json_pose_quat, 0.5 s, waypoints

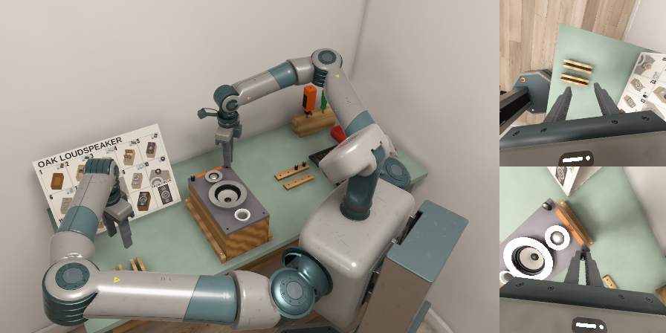R 593 -158 975, 0 0 -100, 42 -91 0, 12. L 600 304 987, 0 0 -100, 100 5 0, 56. Base. Camera -169 681 1990, 46 -58 -68, -77 -64 2
{"right": {"position": [0.593, -0.158, 0.975], "rotation": [0.000, -0.976, -0.216, 0.000], "gripper": 0.012}, "left": {"position": [0.600, 0.304, 0.987], "rotation": [0.002, 0.689, 0.725, 0.001], "gripper": 0.056}, "base": [0.000, 0.000, 0.000]}

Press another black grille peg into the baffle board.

{"right": {"position": [0.598, -0.155, 0.966], "gripper": 0.000}, "left": {"rotation": [0.001, 0.689, 0.725, 0.001]}}
